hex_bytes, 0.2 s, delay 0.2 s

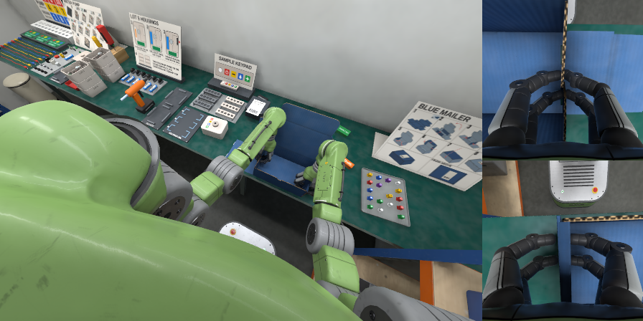R 302 747 239, -14 95 -27, -88 0 47, 15, tips 19 -16 129, 18 15 129, -18 15 128, -18 -15 129. L 102 728 397, -12 97 -21, -88 -1 47, 0, tips 18 5 145, 18 -8 140, -18 -4 142, -18 10 143. Base. Camera 763, 0 88 47, 100 0 0

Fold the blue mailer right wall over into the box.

7E780384B7F58167FBE2D8008008008007F47FF800800800800800800800800800800800800FFF800800800800800800800800800800800800800800800
